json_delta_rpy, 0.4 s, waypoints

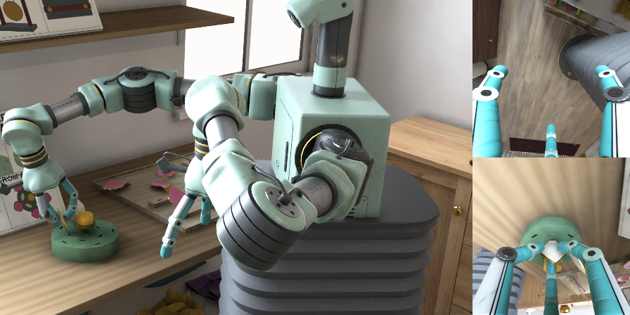R 581 -229 92, -31 -11 -95, -26 -95 19, 26, tips 0 -21 147, 18 10 147, -19 11 147. L 270 268 288, 0 0 -100, 0 -100 0, 142, tips 0 82 147, 71 -41 147, -71 -41 147. Base. Camera 371 1390 862, -11 -93 -35, -99 10 6

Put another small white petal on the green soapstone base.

{"right": {"position": {"x": 3.1, "y": -0.5, "z": 22.7}, "rotation": {"roll": 0.2, "pitch": 0.0, "yaw": -0.5}, "thumb": {"thumb_x": 0.0, "thumb_y": -0.9, "thumb_z": 0.4}, "index": {"index_x": 0.6, "index_y": 0.1, "index_z": 0.2}, "middle": {"middle_x": 0.8, "middle_y": -0.4, "middle_z": -0.1}}, "left": {"position": {"x": 0.0, "y": -0.1, "z": 0.0}, "rotation": {"roll": 0.0, "pitch": -0.1, "yaw": 0.0}}, "base": {"forward": 0.1, "left": 0.0, "turn_left": 0.0}}
